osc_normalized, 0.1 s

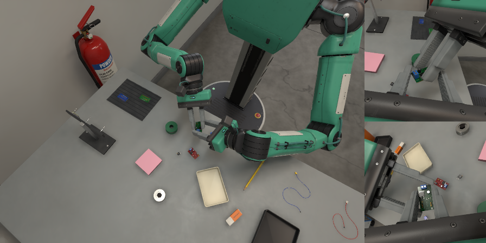R 594 59 140, 44 55 -71, 52 -80 -30, 24. L 593 71 134, 3 -86 -51, -100 1 -8, 49. Camera 874 206 768, -36 -28 -89, -62 78 0

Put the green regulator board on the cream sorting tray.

[0.004, 0.002, -0.002, 0.000, 0.000, 0.000, 0.38, 0.000, 0.000, 0.000, 0.000, 0.000, 0.000, 0.29]
